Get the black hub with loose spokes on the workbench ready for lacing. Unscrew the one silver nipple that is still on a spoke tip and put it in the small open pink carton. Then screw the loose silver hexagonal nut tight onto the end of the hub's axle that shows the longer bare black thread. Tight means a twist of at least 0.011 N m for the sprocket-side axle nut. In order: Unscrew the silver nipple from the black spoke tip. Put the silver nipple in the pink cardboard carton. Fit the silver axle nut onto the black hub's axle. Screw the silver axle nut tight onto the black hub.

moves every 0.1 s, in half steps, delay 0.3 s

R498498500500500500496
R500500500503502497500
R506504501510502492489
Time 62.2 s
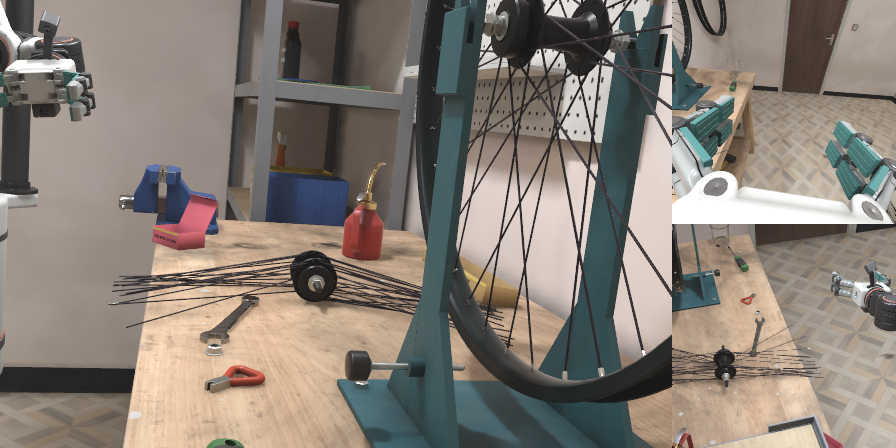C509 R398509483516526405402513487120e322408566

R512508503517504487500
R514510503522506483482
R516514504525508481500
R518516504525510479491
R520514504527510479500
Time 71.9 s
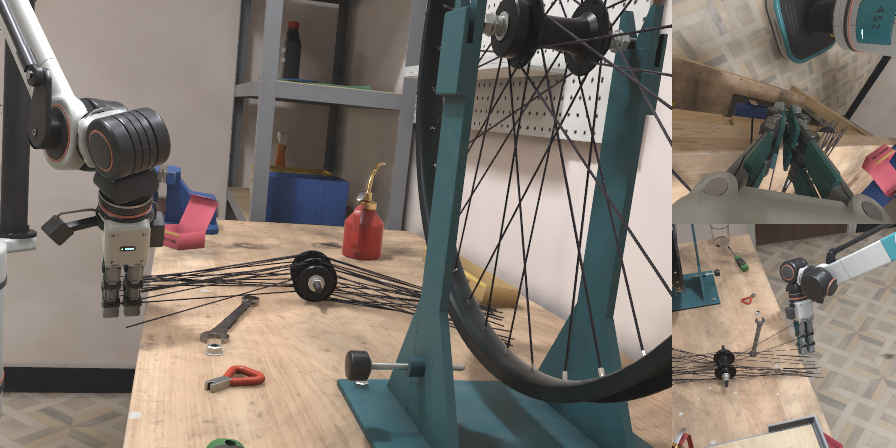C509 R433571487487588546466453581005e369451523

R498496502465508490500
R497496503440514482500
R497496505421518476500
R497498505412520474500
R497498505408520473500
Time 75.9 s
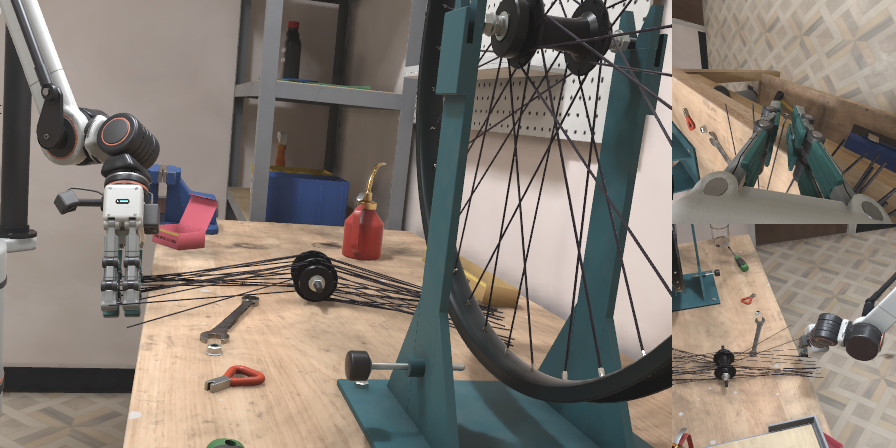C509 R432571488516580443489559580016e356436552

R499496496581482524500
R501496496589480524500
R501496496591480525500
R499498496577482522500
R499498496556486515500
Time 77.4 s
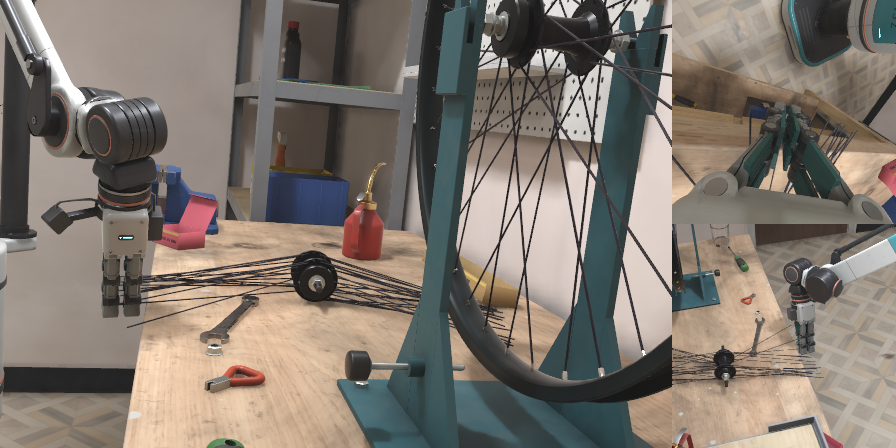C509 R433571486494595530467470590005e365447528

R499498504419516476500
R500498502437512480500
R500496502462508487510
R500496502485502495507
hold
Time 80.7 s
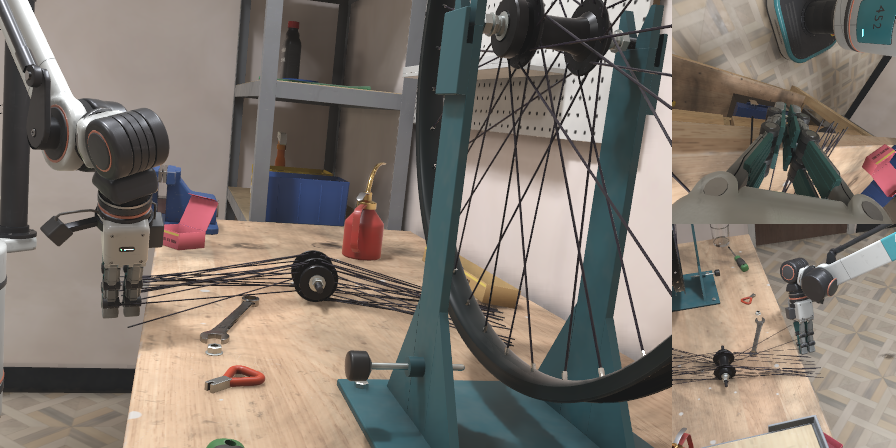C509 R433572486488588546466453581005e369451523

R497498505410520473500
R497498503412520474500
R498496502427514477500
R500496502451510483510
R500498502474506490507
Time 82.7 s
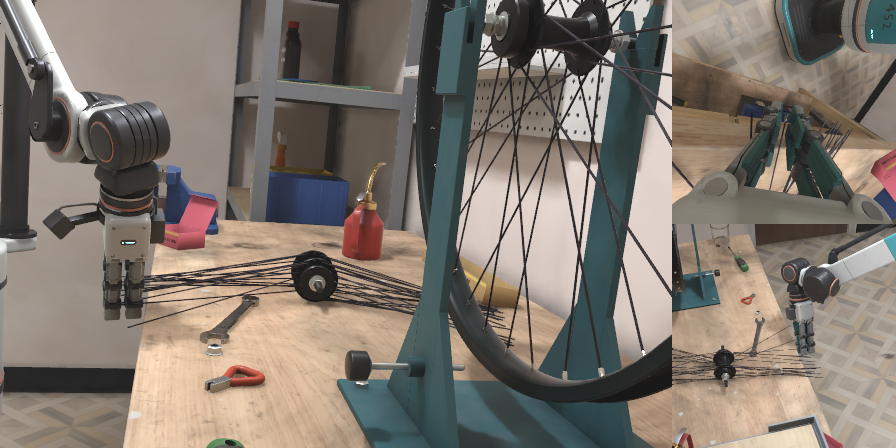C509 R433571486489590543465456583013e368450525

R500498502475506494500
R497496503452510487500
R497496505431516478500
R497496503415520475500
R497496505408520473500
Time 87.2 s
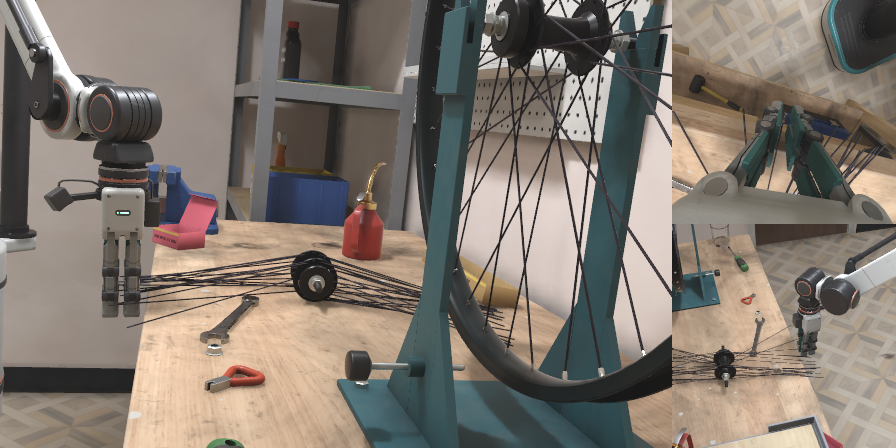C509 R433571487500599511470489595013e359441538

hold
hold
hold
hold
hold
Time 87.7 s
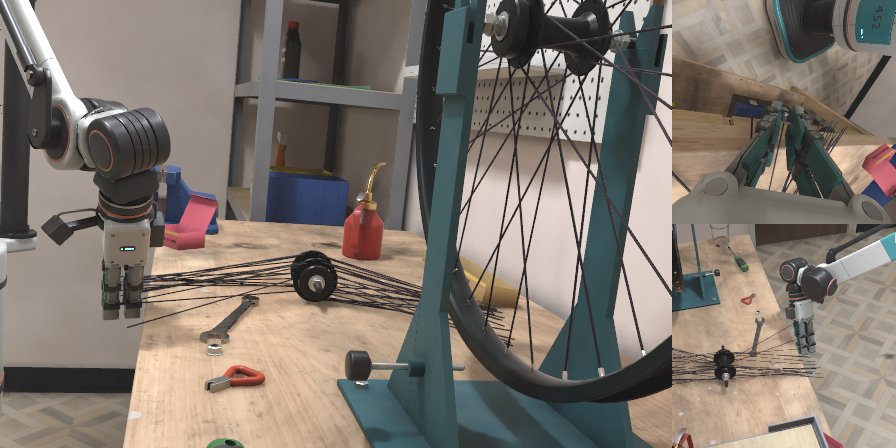C509 R433571487487588546466453581013e369451523

R498498500500500498487
hold
R498498502500500500500
hold
R500498502486502497500
R500496502466508488500
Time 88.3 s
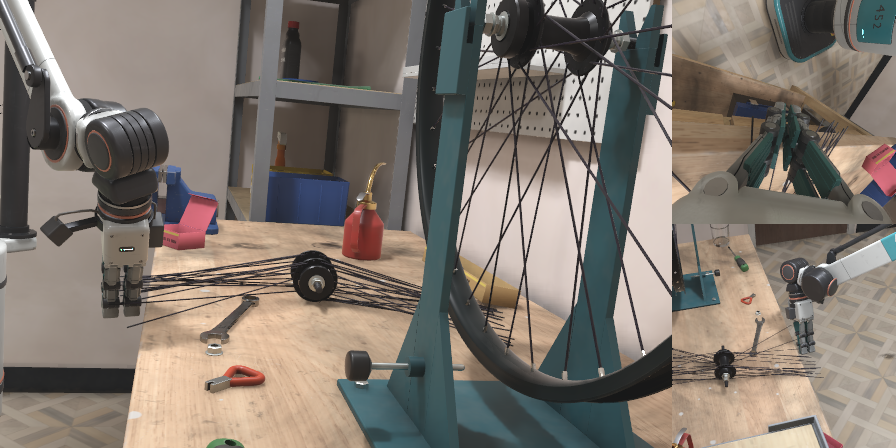C509 R433571486488588546466453581005e369451523

R497496505441512480500
R497496505421516476500
R497498505412520474500
R497498503410522473500
R497496503419518476500
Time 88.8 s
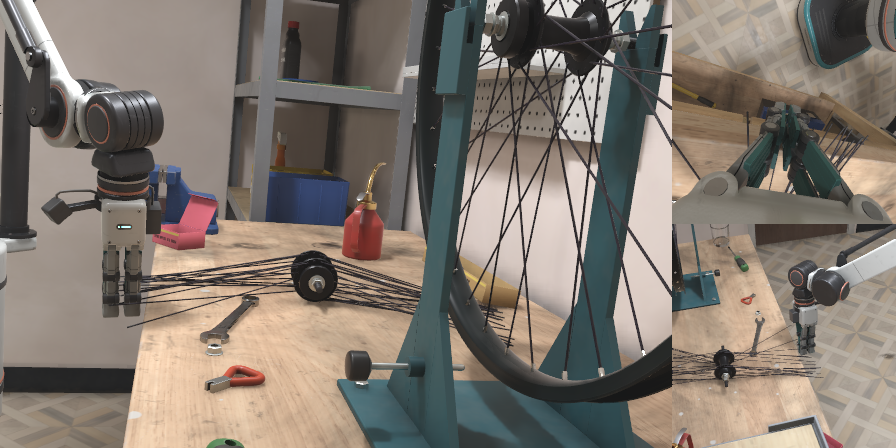C509 R433571487497597523468477592005e362443533

R499498504437512480500
R500498502460508487510
R498496500485504495507
hold
hold
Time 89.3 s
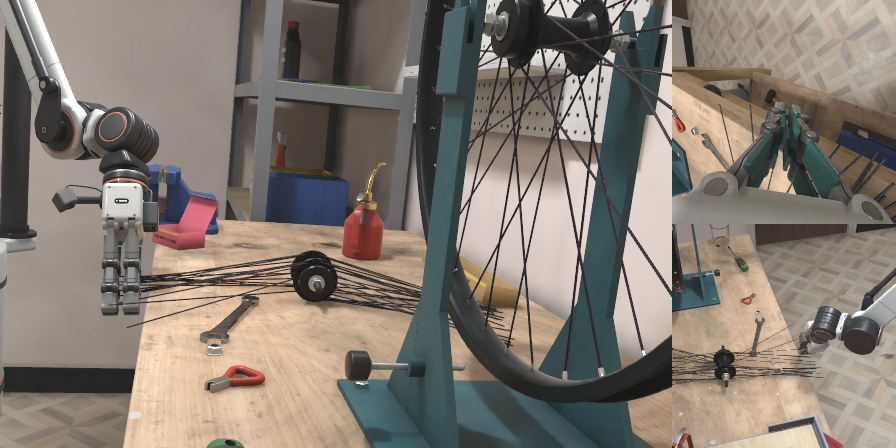C509 R432572488516583446488556582005e354436551

R498498500516496504500
R498498500542490512500
R497498497567484521500
R499498496581480524500
R501496494587480524500
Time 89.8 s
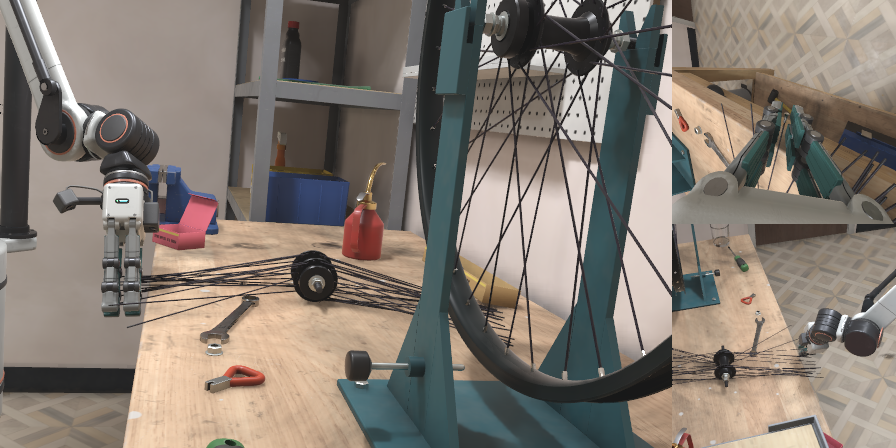C509 R432572488515586451486551585013e354436551

R501496496589480524500
R501498496577482522500
R498498498556486517500
R498498502534492512487
R498498502
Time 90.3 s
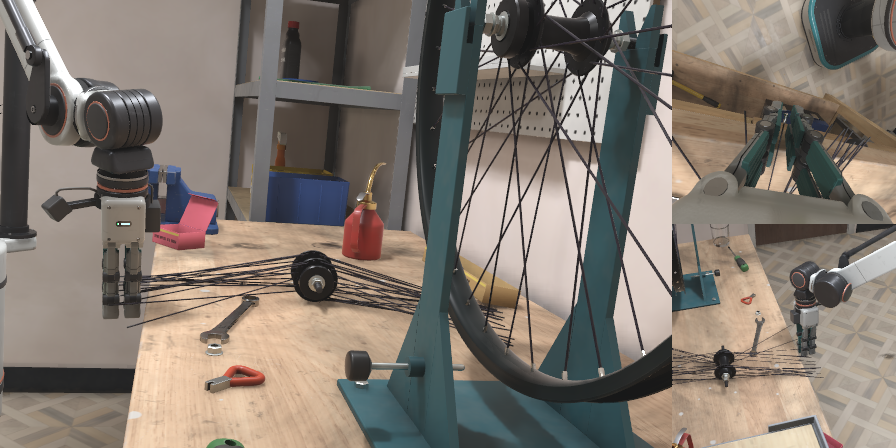C509 R433572487496596527467473590013e361442534

hold
hold
hold
hold
R500496502489504495500
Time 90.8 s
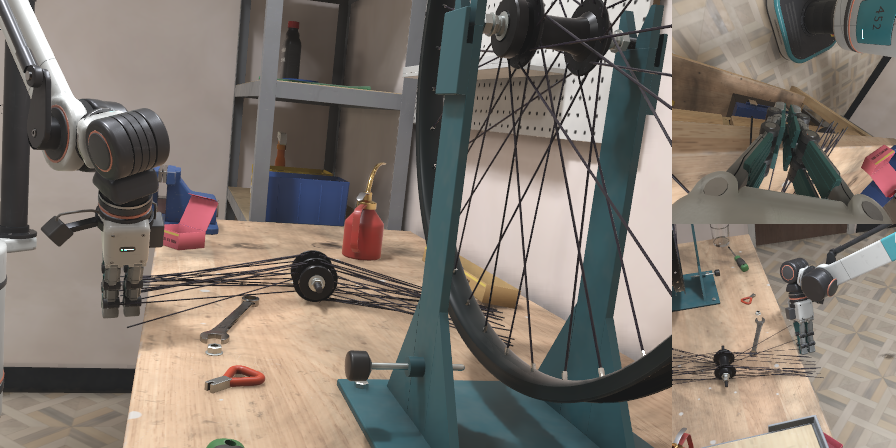C509 R433572487488588546465453581005e369451523

R498496502466508488500
R497496503440512482500
R497496505421518476500
R497498505412520474500
R497498505408520473500
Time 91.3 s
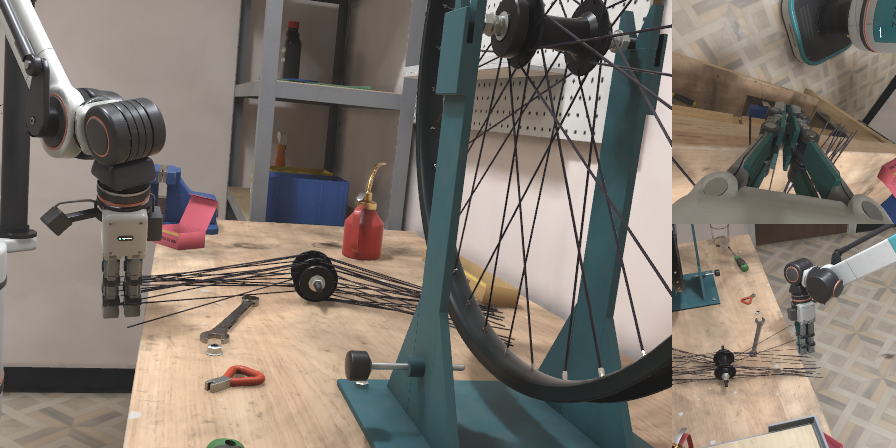C509 R433572486494595530467470589005e365447528

R499496504419518476500
R499496504439512480500
R500498502462508487510
R498498500483504494507
R496496499
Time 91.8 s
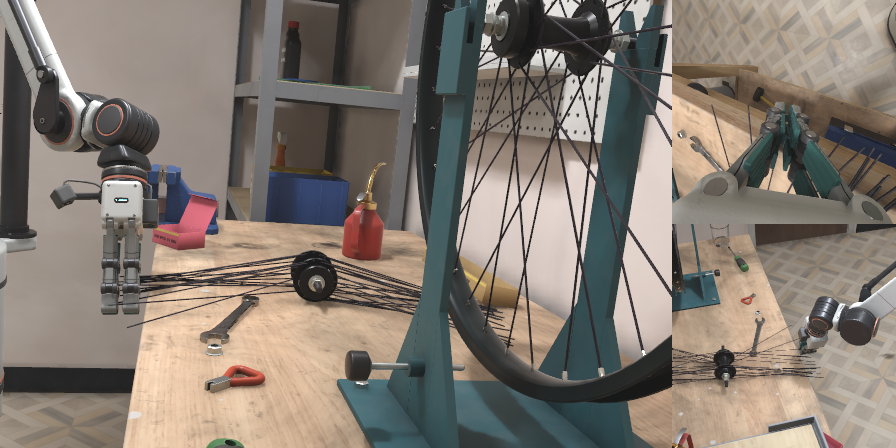C509 R432571488514588454485548587005e352436550

hold
hold
R498498500
R498498500516496504500
R498500498542490512500
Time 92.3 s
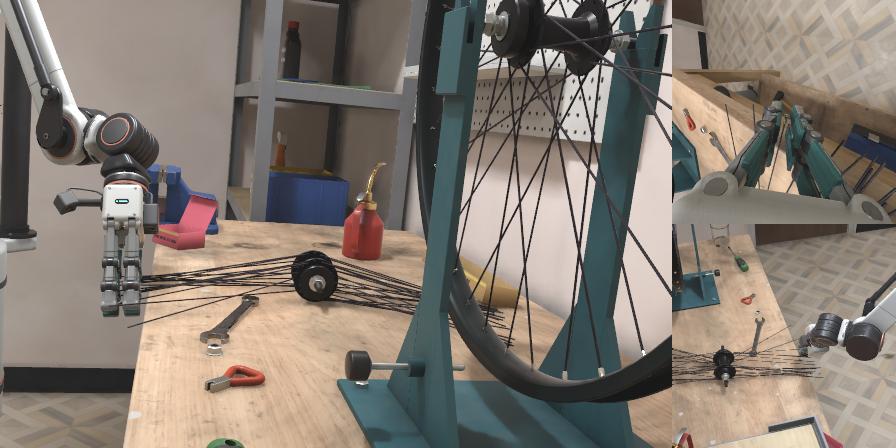C509 R432571488517580443490559580013e355436552

R497498495567486521500
R499496496583482525500
R501496496589480524500
R501498496589480524500
R501498496577482522500
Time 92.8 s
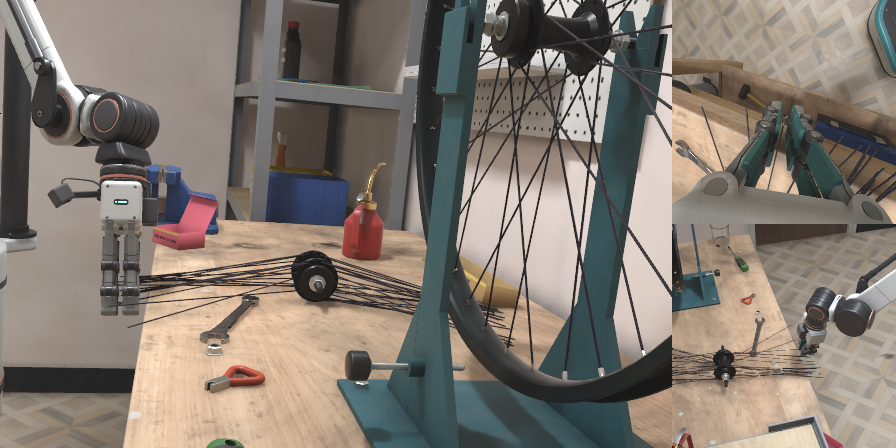C509 R432572488511595470480532593013e352436549

R498496498556486517500
R496496501533492509487
R498498502514496503500
hold
hold
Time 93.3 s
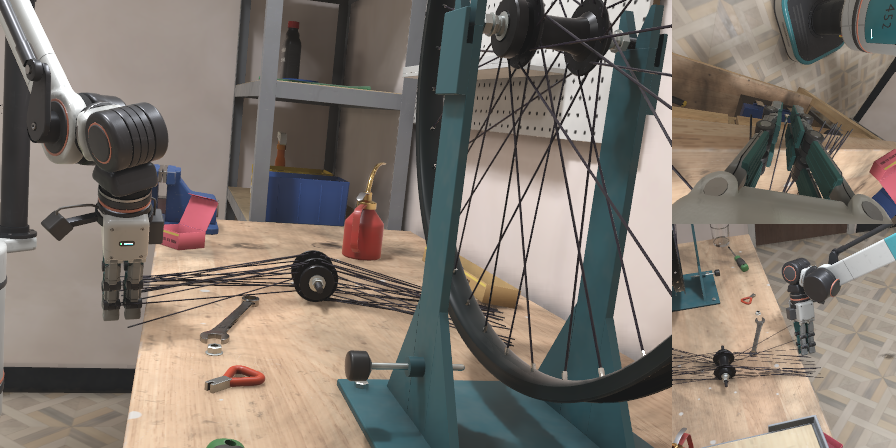C509 R433572486489590543465456583013e367449526

R500498502488504497500
R498496502465510490500
R497496503440514482500
R497496505421518476500
R497498505410520473500
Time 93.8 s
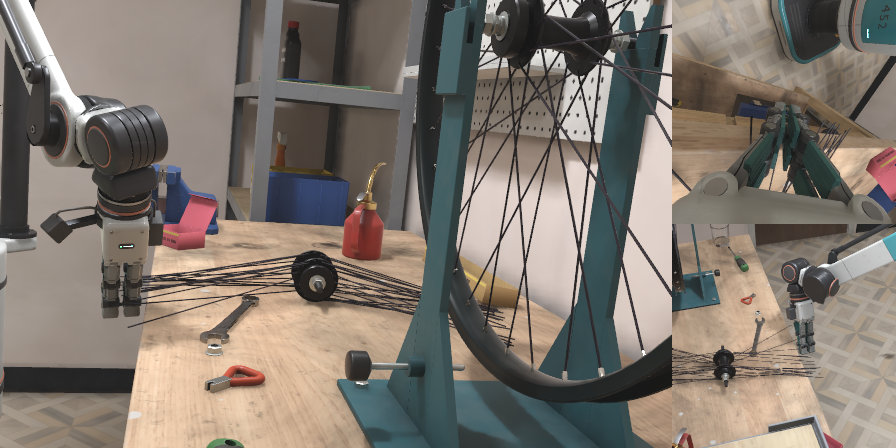C509 R433572486490591540466459585005e368450525

R497498505408520473500
R499496504419516476500
R500498502439512480500
R500498502462508487510
R498496502483504494507
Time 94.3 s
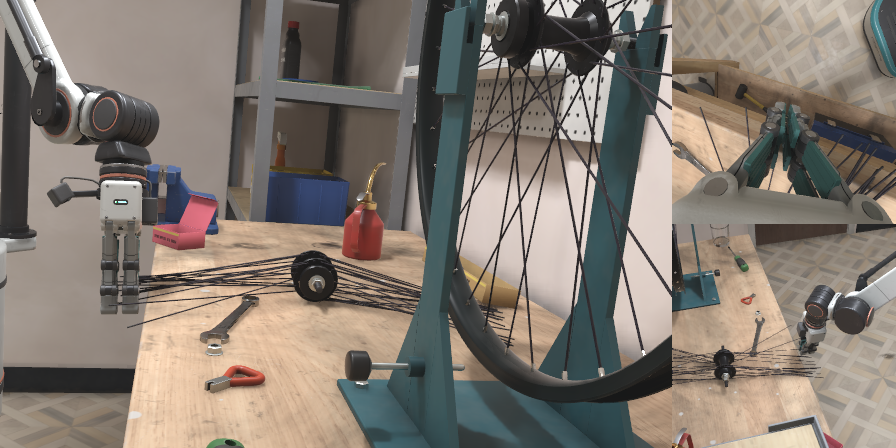C509 R432572488512593465481537591005e352436548

hold
hold
R498498500516496504500
R498498498544490512500
R497498495567486521500
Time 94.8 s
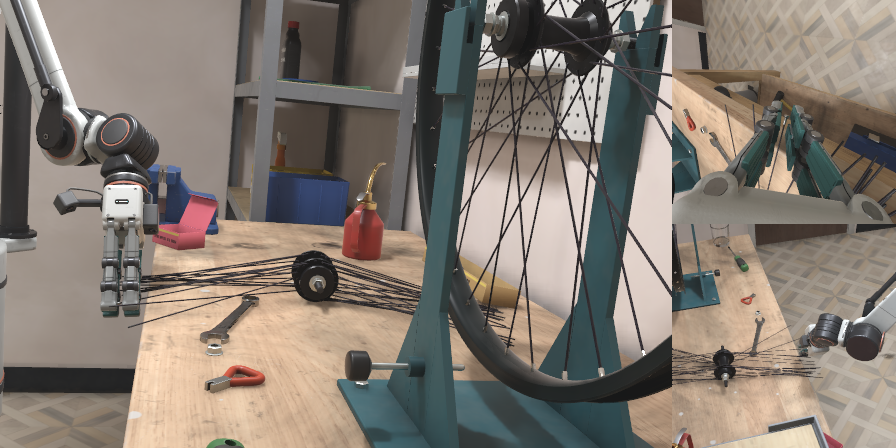C509 R432571488517580443490559580013e356436552

R499498496581482524500
R503496497589478524500
R501496496589478524500
R499498496577482522500
R498498498556488517500
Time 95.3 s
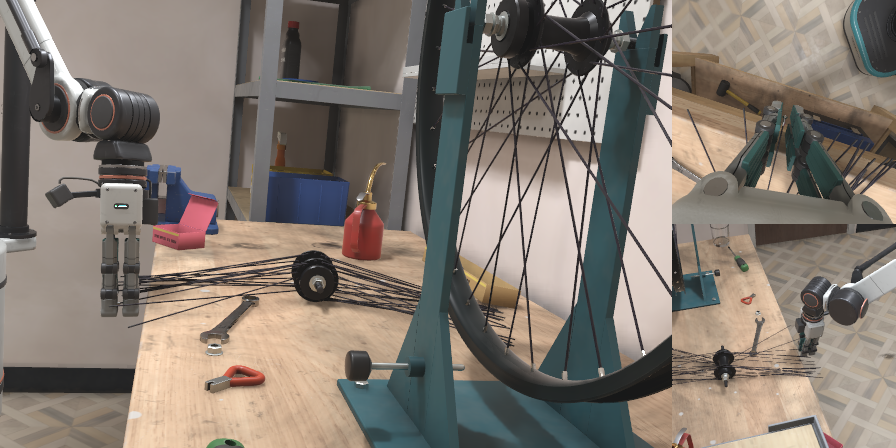C509 R432572487505600495473507596013e354437545

R498496500533492509500
R498496502516496504500
hold
hold
hold
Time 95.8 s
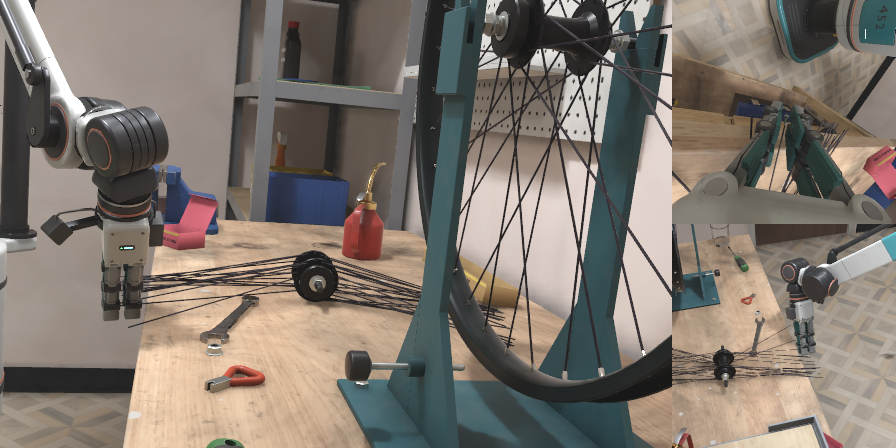C509 R433571486488588546465453581013e368450524

R500498500500500500487
hold
R498498502
hold
R498498502486504497500
R498496502461510491500
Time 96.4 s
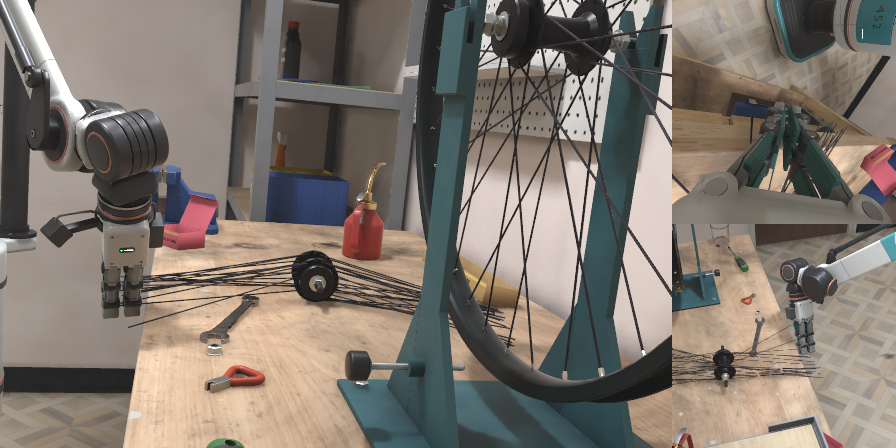C509 R433572487488588547465452580006e369451523

R497496503438514484500
R497496505421516478500
R497496505412518474500
R497498505410520473500
R497498503419518476500
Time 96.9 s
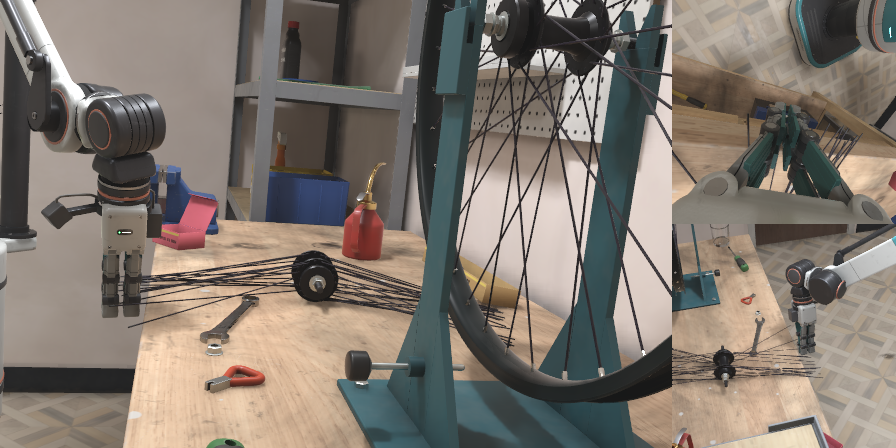C509 R433572487496597523468477592005e362443533

R498496502437512480500
R498496502460506487510
R498498502485502495507
hold
R498498500500500500500
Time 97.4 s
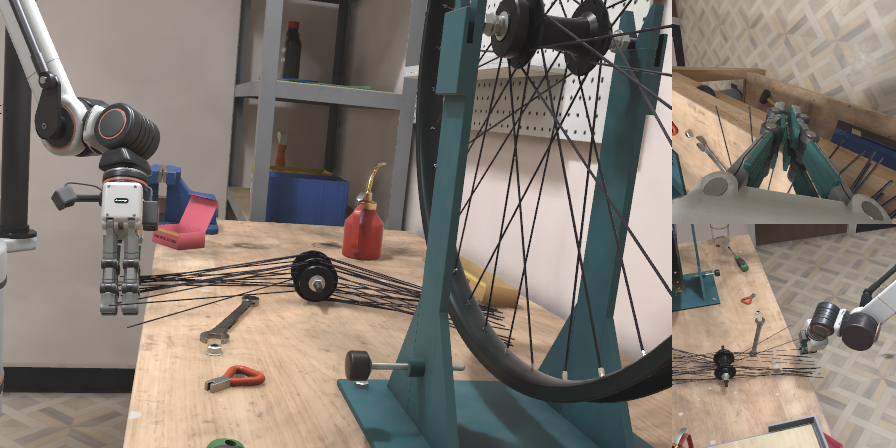C509 R432572487515585449487553584005e354436551

R498498500515498505500
R502498500544492514500
R503496497567486519500
R501496496581482522500
R501496496589480524500
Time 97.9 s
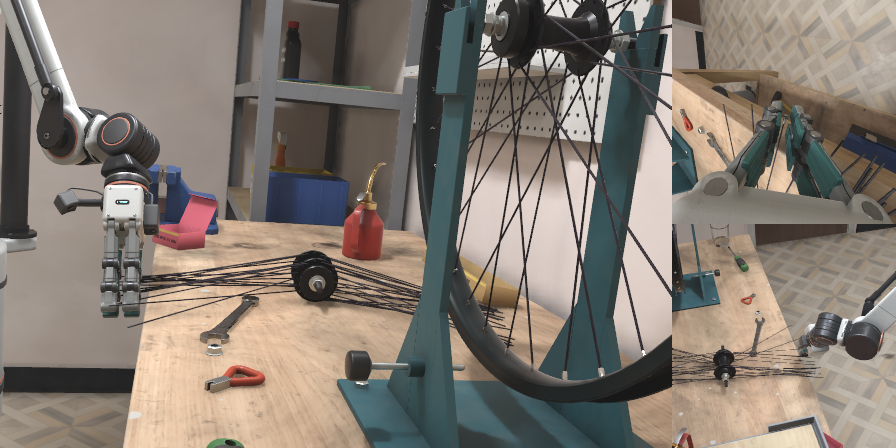C509 R432572488516581444489558581013e355436551

R501496496589480524500
R499496496577482522500
R498496498558488515500
R498498500535492510487
hold
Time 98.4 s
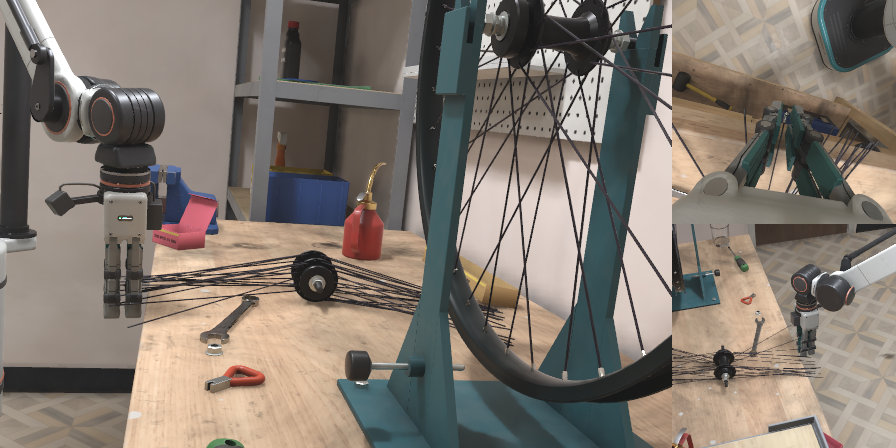C509 R433572487497598519469481593013e361442535

hold
hold
R498498502489504495500
R498496502465508490500
R497494503440512482500
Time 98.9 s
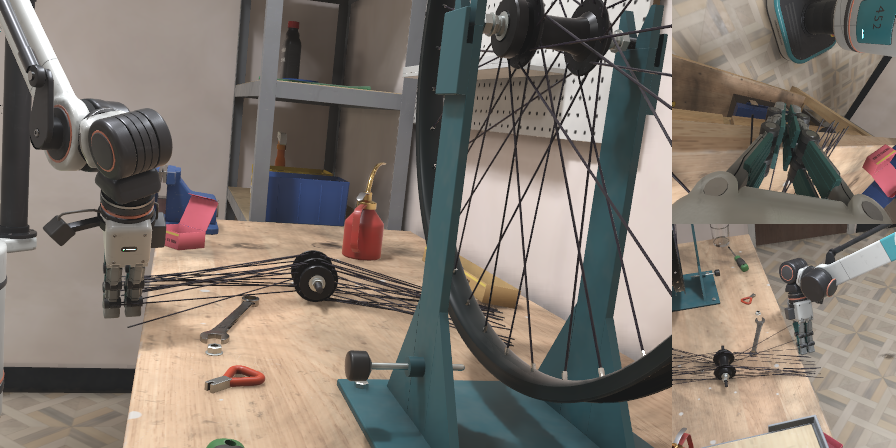C509 R433572487487588546466453581005e369451523

R497496505421518476500
R497496505410520473500
R497496503408520473500
R497496503419516476500
R498496502437512480500
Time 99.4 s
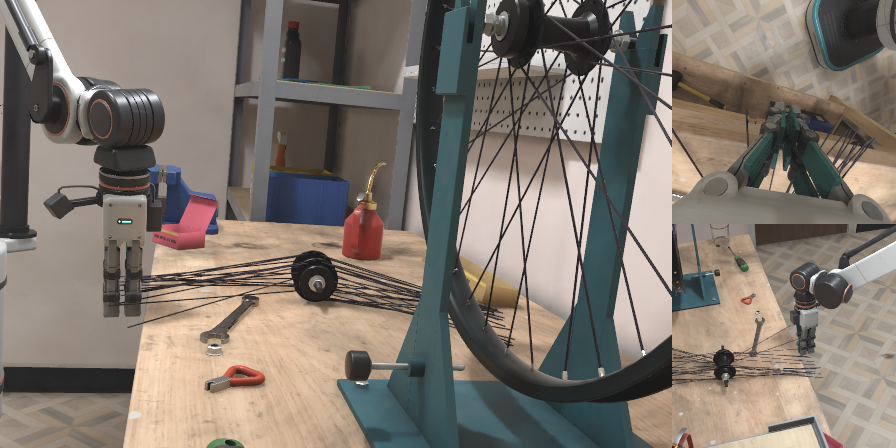C509 R433572487498599516469484594005e358440539

R500496502460508487510
R500496502483504494507
hold
R496498499
R496500499517496506500
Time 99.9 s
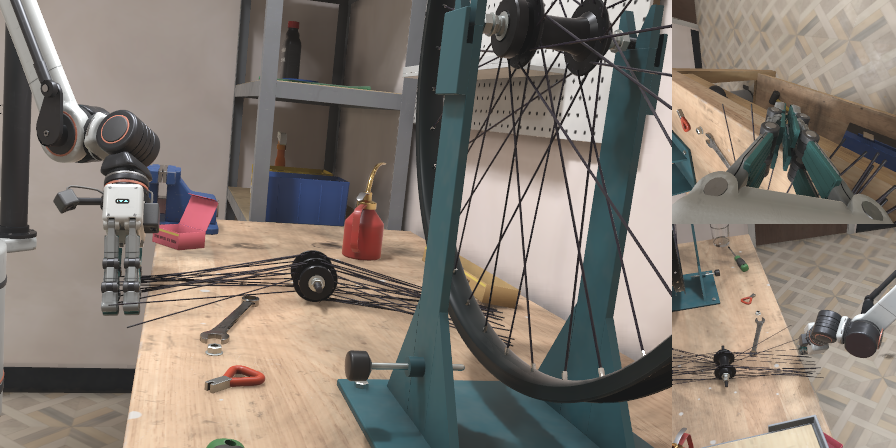C509 R433571488516581444489558581005e355436552

R498500498544490514500
R499498496567486519500
R499496496583482523500
R501496496589480524500
R501496494589480524500
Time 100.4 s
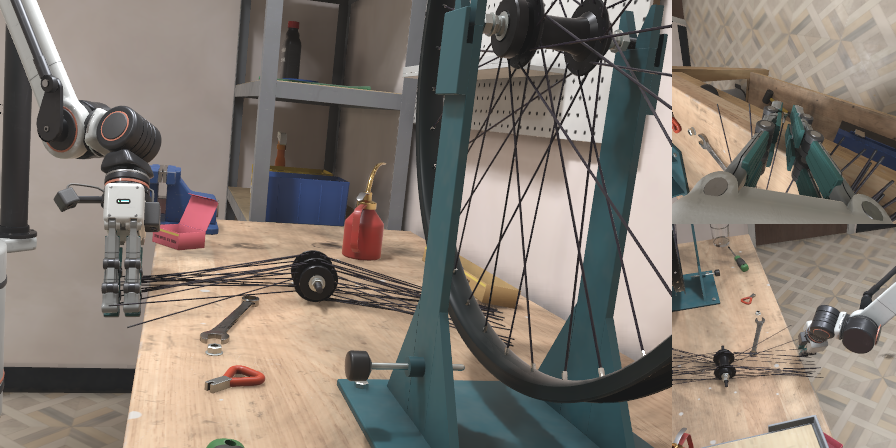C509 R433572488513589456484546587013e353436551

R499496496577482522500
R498496498556488517500
R498496500533492509487
R496498501514496503500
R498498502
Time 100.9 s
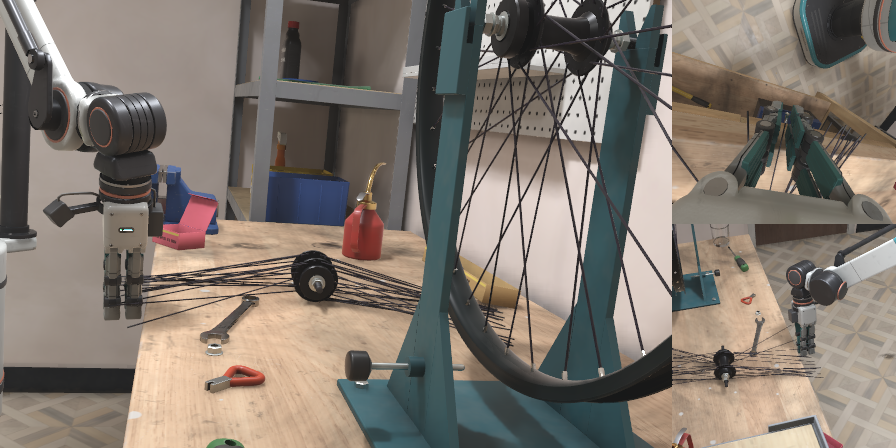C509 R433572487495596526468473591013e365446529

hold
R500498500
hold
R498498502488504497500
R498496502465508490500
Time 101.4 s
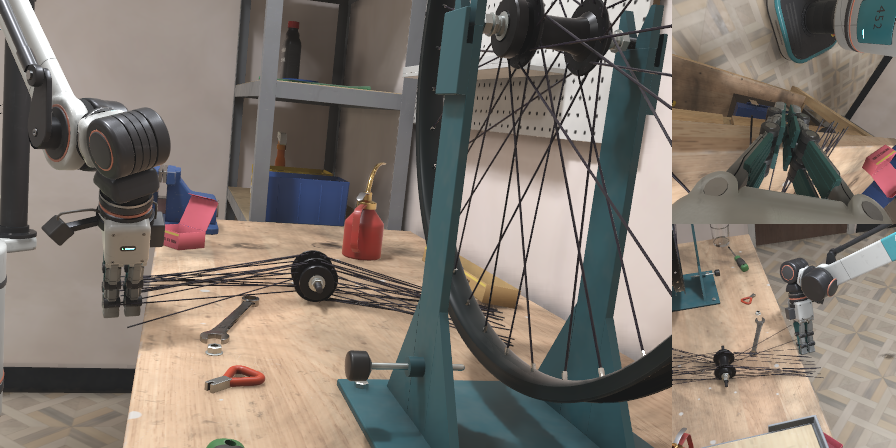C509 R433572487488588546465453581005e369451523

R497496505440512482500
R497496505421518476500
R497496505410520473500
R495498503408520473500
R497496503419516476500
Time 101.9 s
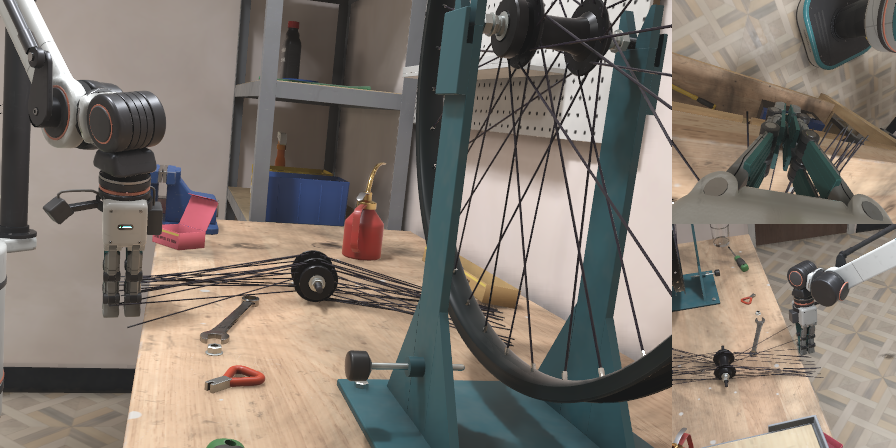C509 R433572487496597523468477592005e362443533

R499496504439512480500
R500498502462508487510
R498498500483502494507
hold
hold
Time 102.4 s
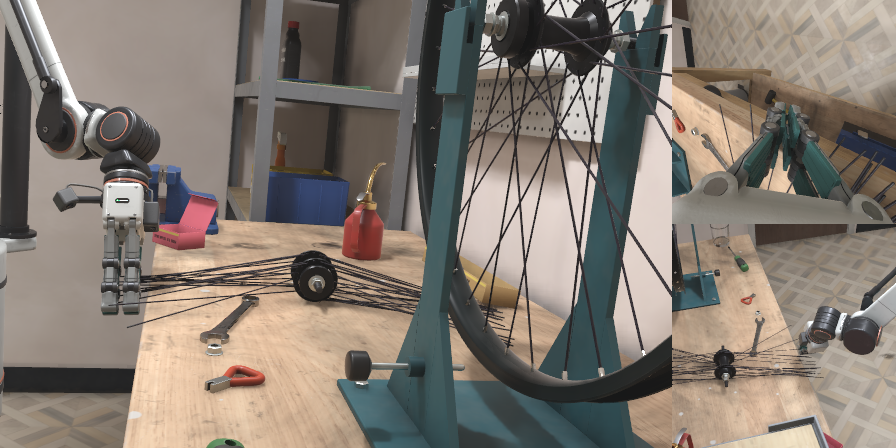C509 R432572488515583446488556582005e354436551

R498498500517498506500
R498498498544492514500
R497498495567486519500
R499496496581482522500
R501496496587480524500
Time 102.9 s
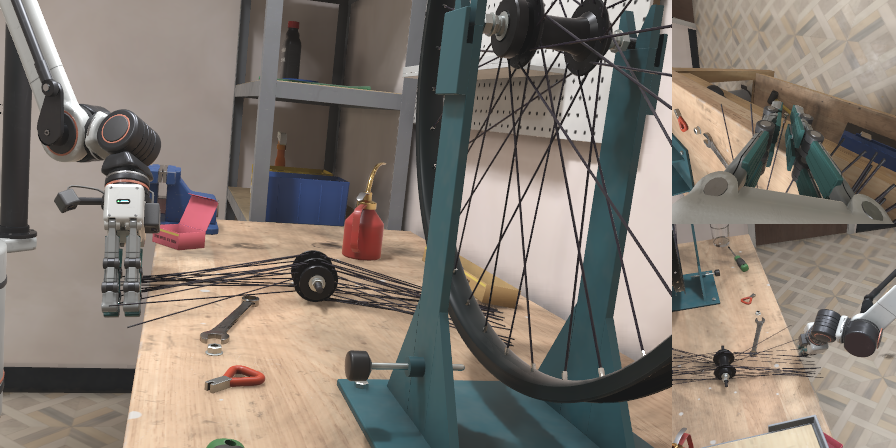C509 R433572488514586451486551585013e355436551

R501496496589480524500
R499496496579482522500
R499496496558488517500
R498498500533492509500
R498498502514496503500
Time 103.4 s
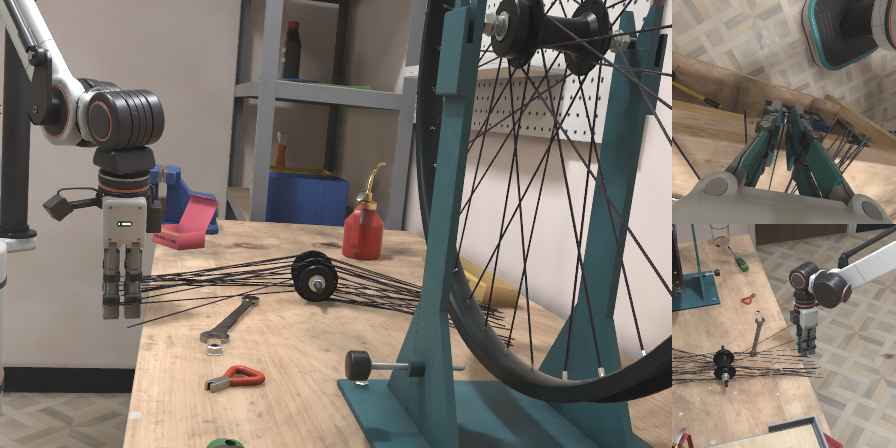C509 R433572487495596526467474591013e361442535

hold
hold
hold
R498498502500500500487
hold
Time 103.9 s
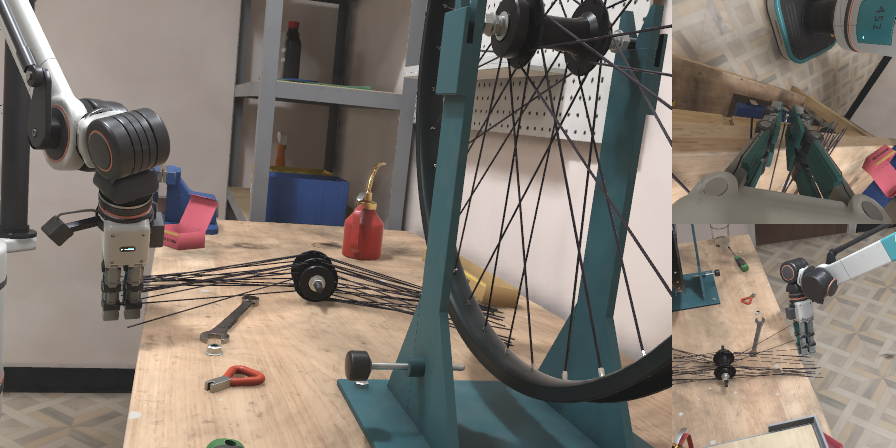C509 R433572487488588546465453581013e369451523

hold
R500496500
R500496500488504497500
R498496502465508490500
R497494505440512482500
R496494507421518476500
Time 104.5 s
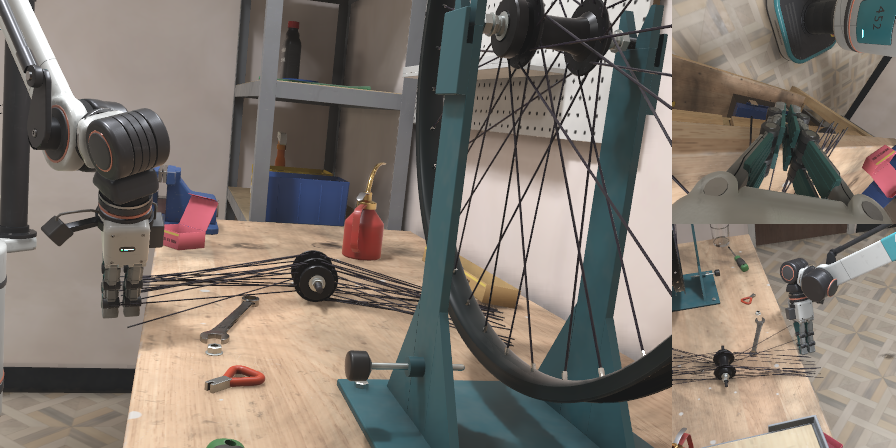C509 R433572487488588546465453581005e369451523

R495496505412520474500
R495498503408520473500
R497498503417516475500
R499496504437512480500
R500496502462508487510
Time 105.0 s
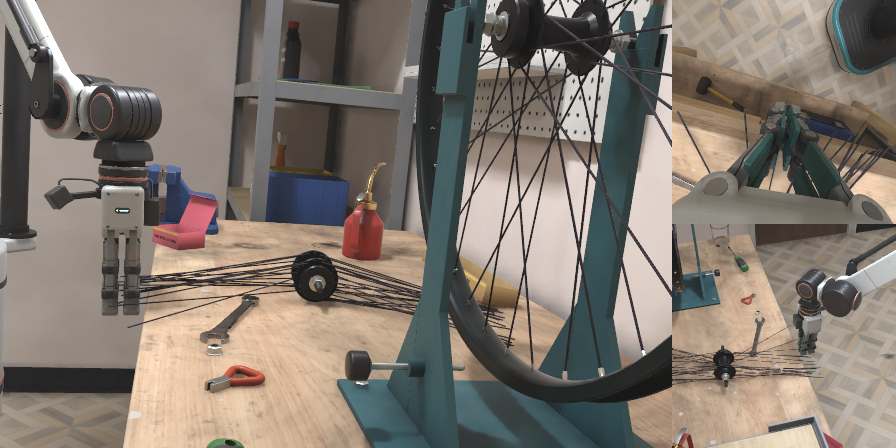C509 R432571487506599490475511596005e354437544

R498496500485502495507
R496496499496500499500
hold
R498498500515498505500
R500500498544492514500
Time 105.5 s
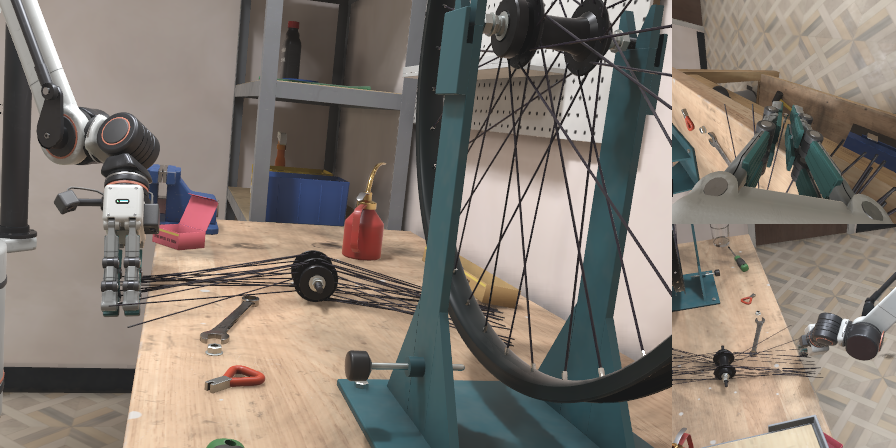C509 R432571488516581443489558580012e355436552

R501498496567486519500
R501496496581482522500
R501496496589480524500
R501498496591480525500
R499498496577482522500
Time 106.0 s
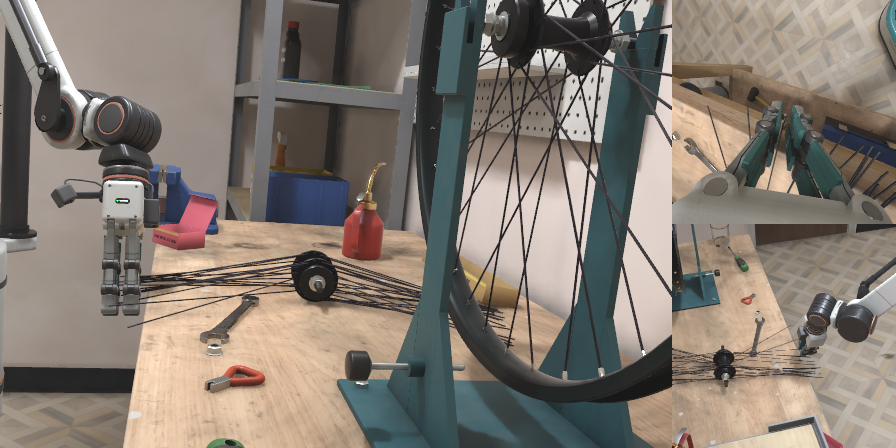C509 R432572488510595470480532593013e352436549

R498496498556488515500
R496496501533492509487
R496496501514496503500
R500498502504500501500
hold
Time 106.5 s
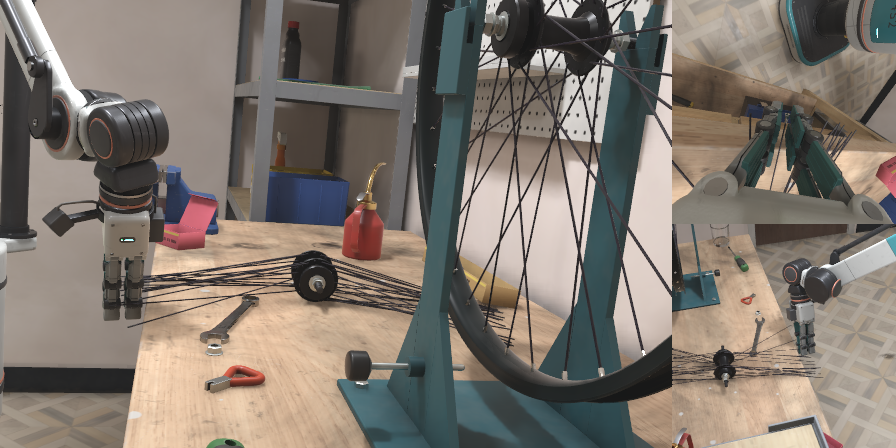C509 R433572487490591541466458584013e367449526

hold
R498498500
hold
hold
R498498502487502495500
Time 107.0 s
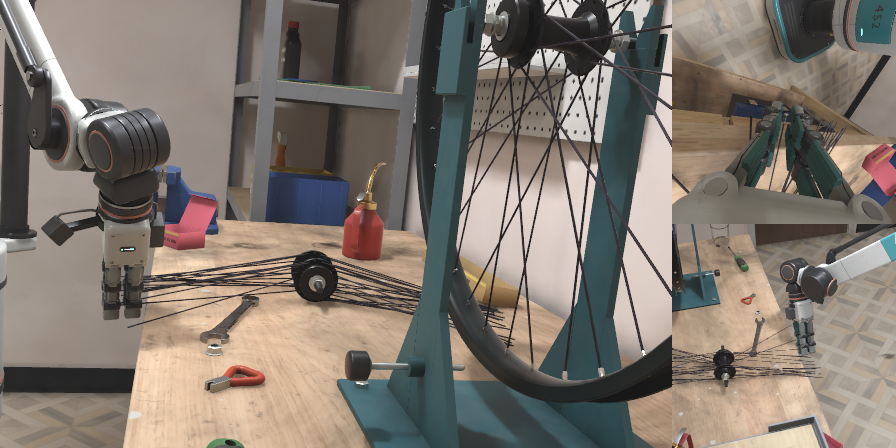C509 R433571487487588546466452581008e369451523

R498496502463508490500
R497496505440514482500
R497496505421518476500
R497496505412518474500
R497498503410520473500
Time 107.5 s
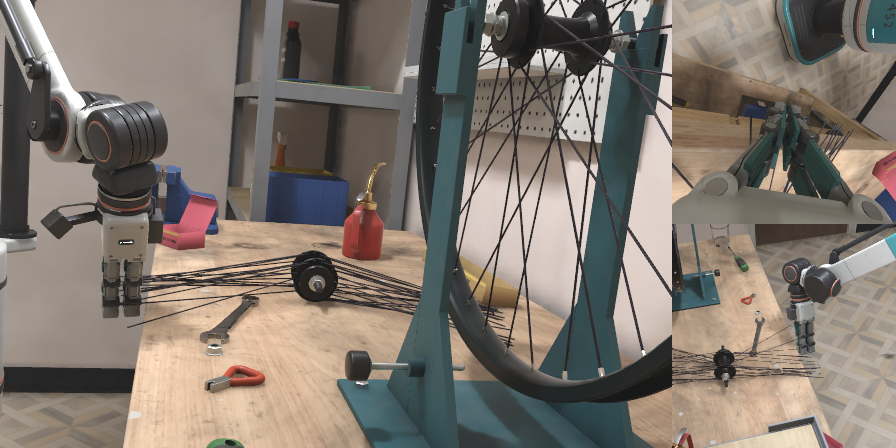C509 R433571487492593535467464587005e365447528

R497496503419518476500
R497496503437512482500
R500496502460508487510
R500496500485504495507
R498498500498500500500
